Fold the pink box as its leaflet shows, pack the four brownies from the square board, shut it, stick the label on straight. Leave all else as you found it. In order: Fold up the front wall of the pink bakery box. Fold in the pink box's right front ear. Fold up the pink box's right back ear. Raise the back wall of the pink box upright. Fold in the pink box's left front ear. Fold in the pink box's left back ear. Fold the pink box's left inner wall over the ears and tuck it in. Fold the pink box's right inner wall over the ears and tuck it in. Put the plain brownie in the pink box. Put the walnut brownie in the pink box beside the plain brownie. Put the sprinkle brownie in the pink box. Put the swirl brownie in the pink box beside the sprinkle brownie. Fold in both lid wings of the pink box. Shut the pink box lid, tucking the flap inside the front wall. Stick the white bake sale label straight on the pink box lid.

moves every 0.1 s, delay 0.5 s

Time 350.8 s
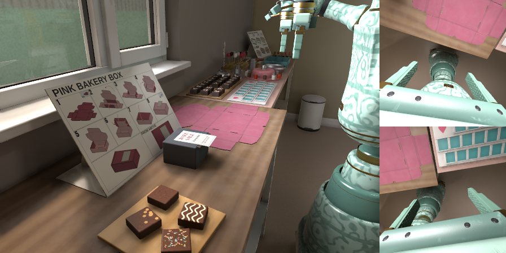C523 R608538562500600500533500594110e666492601 L589532476499600500534500594110e576461405

B499476516
B499481513
B499486509
B499491505
hold
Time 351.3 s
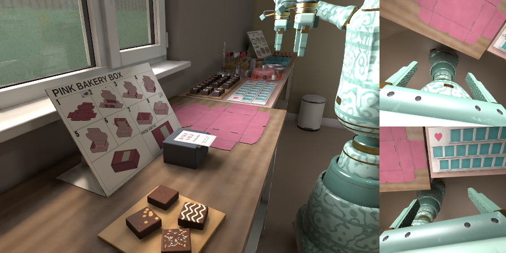C523 R606538574500600500523500597110e660492620 L596532487499600500524500597110e590460416

hold
hold
L499500500
L496500504501502500500
L488500508503504500500
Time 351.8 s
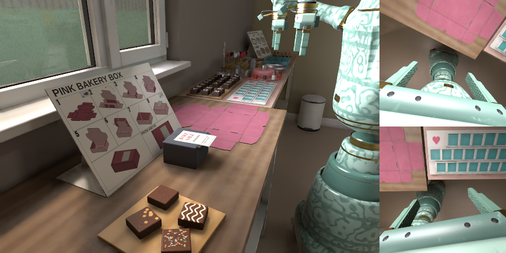C523 R605538579500600500520500598110e657492628 L598532492499600500521500598110e596460421

L478501512506506500500e486521497
L468503514507507501500e482529496
L458506514508508502500e480537495
L450511511509508502500e481541494
L443518503508506502500e482548493
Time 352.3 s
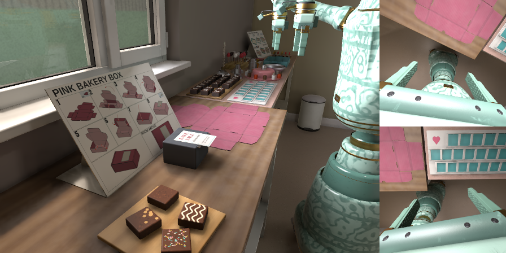C523 R605538579500600500520500598110e657492628 L597532492499600502523499597110e596461421

L438527493506504503500e485553492
L437537482503503503500e489555491
L440545471e494554490
L448552461498500501500e499551489
L458555454495499500500e503547489
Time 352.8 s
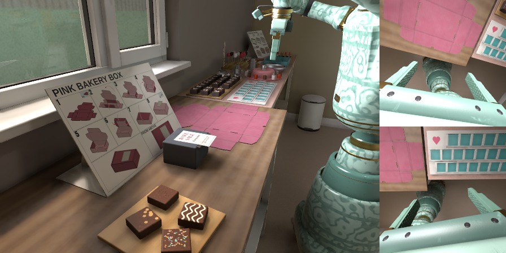C523 R605538579500600500520500598110e657492628 L578535499499599514535487593110e587477419

L469554452494499499500e505541490
L479549454493499498500e507534491
L488539461494499498500e507526492
L494527472496499499500e505517494
L498514485497500500500e503508496
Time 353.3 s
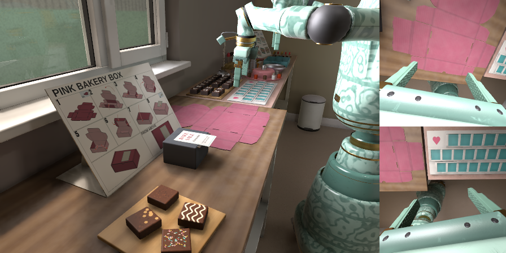C523 R605538579500600500520500598110e657492628 L546556487498598518540484590110e582506415

hold
hold
hold
hold
hold
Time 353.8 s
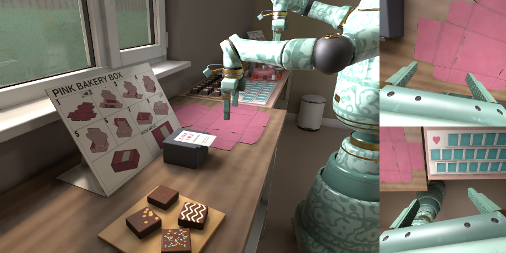C523 R605538579500600500520500598110e657492628 L535581465502600507538493592110e585523410

hold
hold
L501499500
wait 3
R500500499
R500501496498501500500
R498502492496503499500
R497504488495505498500e495501499
R496506483493506498500e493499497
R495507478490508497500e493499497
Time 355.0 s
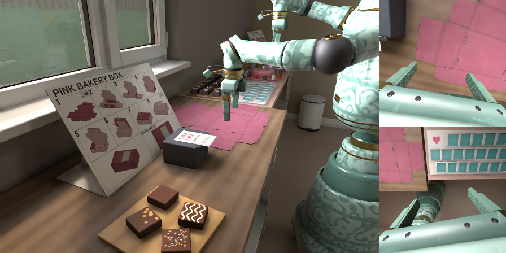C523 R605538579500600500520500598110e657492628 L535581464502600506538494592110e585523410

R493508473487511496500e489504496
R492507468485513494500e489506496
R491507462483516493500e486505495
R489505457481520491500e484505493
R487503454479524487500e484506493
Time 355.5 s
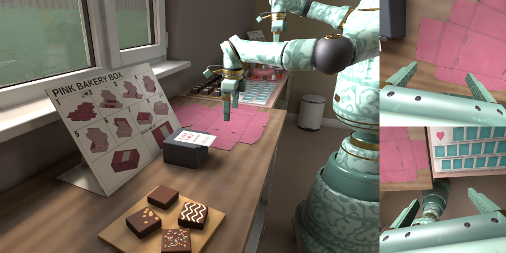C523 R603540574502600493526507596110e654492627 L535581464502600506538494592110e585523410

R484501451478527484500e483507492
R480499449477531481500e483510492
R475496450476535477500e481513490
R468495452475538473500e481514489
R461494455474540469500e480516487
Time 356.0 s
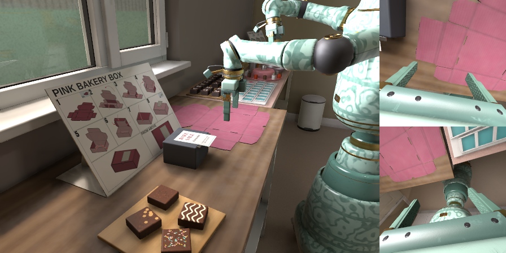C523 R599544558507594467549525583110e647494624 L535581464502600506538494592110e585523410

R454495461474542466500e481515486
R449497468474544463500e482517486
R444500476474544462500e483518485
R442504484474544462500e484519485
R444507491474543463500e485518484
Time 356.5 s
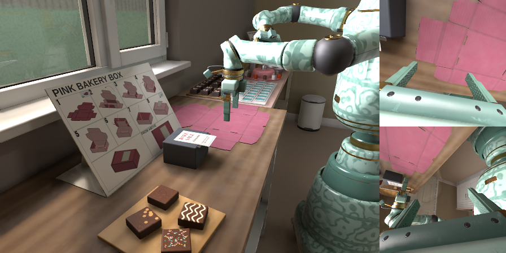C523 R585543528504565424596519521110e636499619 L535581464502600506538494592110e585523410

R449511497474542465500
R454515502476542466500
R463520506478540466500
R472525508481538467500
R483531509484536468500e490514483
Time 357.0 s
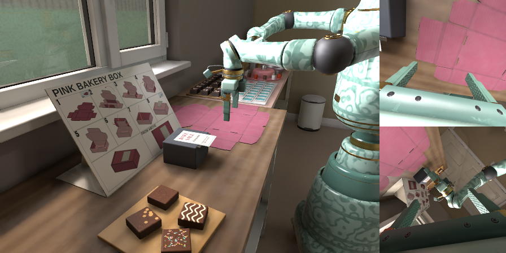C523 R557543513467531411571447455110e625508610 L535581464502600506538494592110e585523410

R495535509487534468500e492516484
R506539508490532468500e492515483
R516540506492530469500e492513483
R525539504495527470500e493511483
R532536502498523471500e494510483
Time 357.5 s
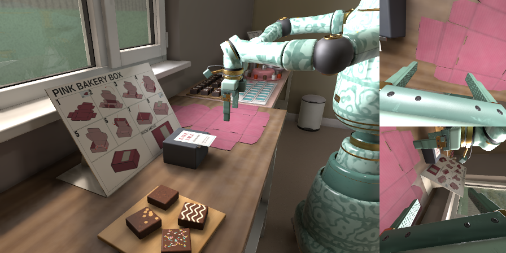C523 R534552514428533439486407466110e618515601 L535581464502600506538494592110e585523410

R536531500500520472500e494510483
R539527499502518474500e495510484
R540522498503515477500e496509485
R539516497504512479500e496507487
R536511497505509481500e497507488
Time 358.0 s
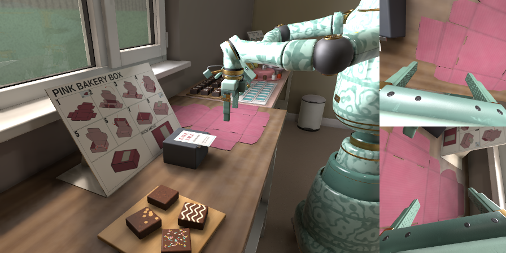C523 R538573518432568472428431509110e614523592 L535581464502600506538494592110e585523410

R533508497505506483500e497506489
R529505498504505486500e498505491
R525503498504504488500e499505492
R519501499503503491500e499504493
R515501499503502493500e499502494
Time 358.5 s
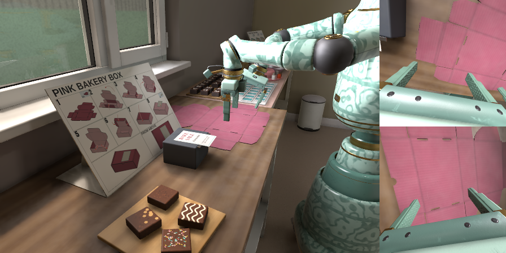C523 R558587517464593492411469534110e612528585 L535581464502600506538494592110e585523410

R510500499502501495500e499502496
R506499500501500497500e500501498
hold
hold
hold
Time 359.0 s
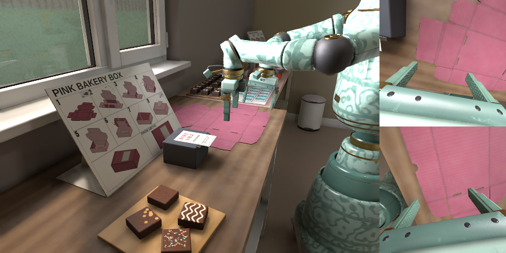C523 R573590516488599501410488541110e611531580 L535581464502600506538494592110e585523410

hold
R500504499500500500488 L494506497500500500496
R500508498 L487512494501501500489
R500507498 L479520491
L475524489501502500496
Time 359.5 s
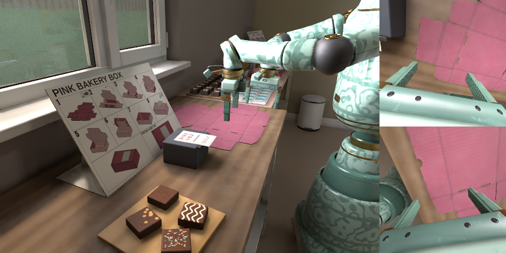C523 R576591516493600503409492542110e611532579 L535581464502600506538494592110e585523410

L478521489
L484515492500501500500
L492508496
hold
hold
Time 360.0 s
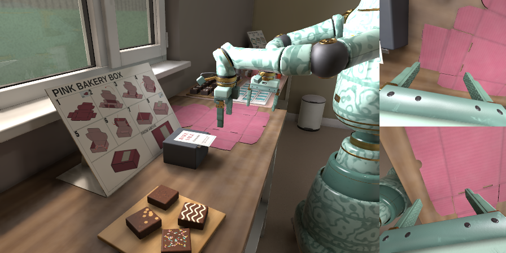C523 R575593515493600503409492542098e611533578 L529586462503600507539493592099e584526413

hold
hold
hold
R500511500 L500511499
R500522500 L500522499
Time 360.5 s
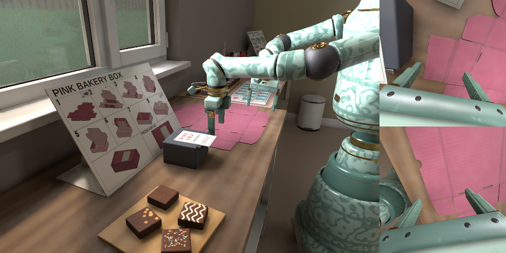C523 R575593515493600503409492542098e611533578 L522593459504600507541492591095e583529420

R500526500 L500526501
R500523501 L501523501
R500517501 L502516502
R498510502 L502510503
R495504503 L502504505
R492504504 L504504507
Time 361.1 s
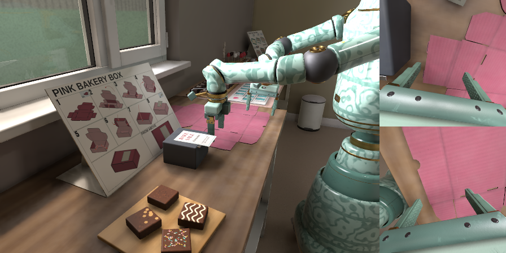C523 R575599515493600503409492542098e612536577 L522600458504600507541492591095e584531422

R493507504499501499500 L503507507498501501500
R495510503499501497500 L502510505497501501500
R496510503500501499500 L502510504499500500500
R497510502500500500497 L501509504501500499497
R497510502500500499500 L501509504500500499500
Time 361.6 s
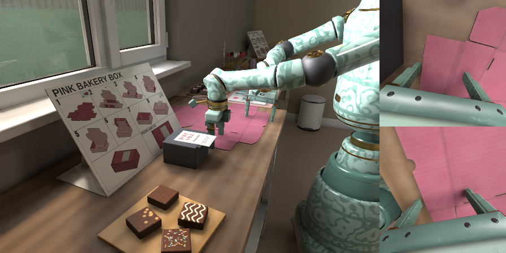C523 R574605515494600502409494541099e614541576 L523605459502600506540493591096e584535425

R498510502500500499497
R498510502 L502509504498500500500
R498510502500500499497 L502508504496500501500
L502507504494500502500
L501506505493500503497
